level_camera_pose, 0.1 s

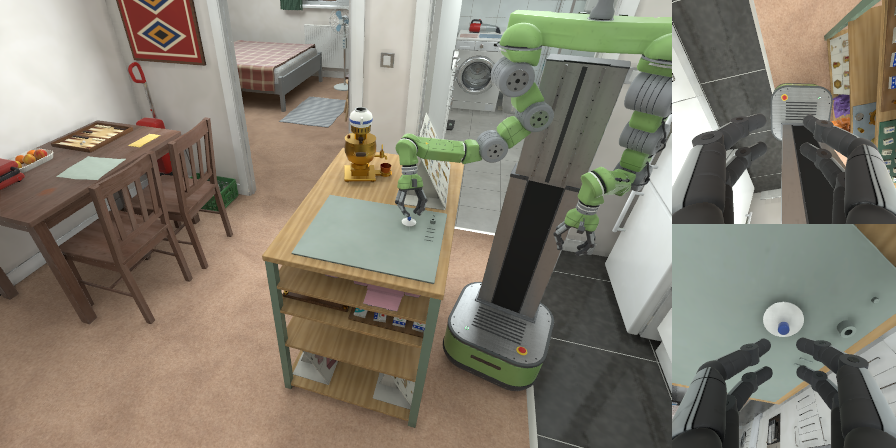R 282 858 1270, 8 93 -37, 98 0 21, 28, tips 18 -22 146, 18 22 147, -18 22 147, -18 -22 147. L 787 857 1043, 0 100 0, -85 0 53, 40, tips 18 28 146, 18 -28 146, -18 -28 146, -18 28 146. Base. Camera 1794, -1 58 81, 100 2 0
R570714567508593463598500521028t500500500i500500500m500500500r500500500 L697714511500600500415500553040t500500500i500500500m500500500r500500500 B500500500

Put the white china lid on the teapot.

R570718567508593463598500521027t500501500i500498500m500498500r500501500
